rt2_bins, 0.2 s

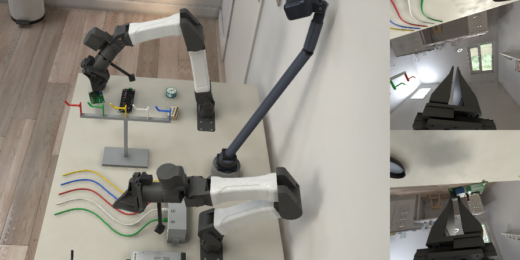R 487 -275 114, 54 19 -82, -29 96 4, 13. L 352 284 165, 96 -15 -25, 23 90 38, 8. Camera 255 1144 1360, -8 -70 -71, -100 1 10

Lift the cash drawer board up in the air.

0 121 134 163 133 128 133 246 123 115 151 131 136 115 229
